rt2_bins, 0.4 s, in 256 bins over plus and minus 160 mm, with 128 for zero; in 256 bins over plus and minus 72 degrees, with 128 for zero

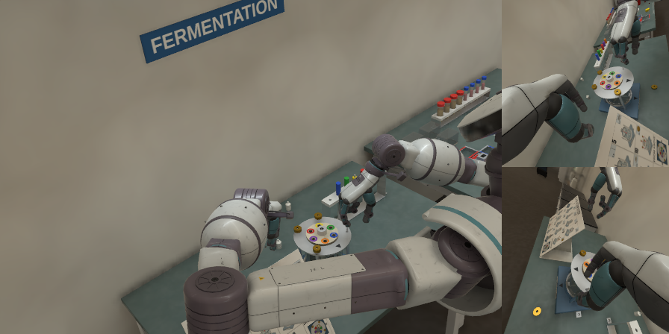R 521 -43 258, -5 3 -100, 44 90 1, 23, tips 22 27 153, 23 89 154, 9 54 93. L 582 247 328, -1 0 -100, -67 74 0, 18, tips 21 -31 153, 23 -85 155, 9 -54 93. Base. Camera -386 929 1378, 70 -46 -55, -61 -78 -12

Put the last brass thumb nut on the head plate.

0 82 120 75 130 132 144 205 128 128 128 128 128 128 128 128 128 128 128 128 128 128 128 216 128 128 128 128 128 128 128 128 128 128 128 128
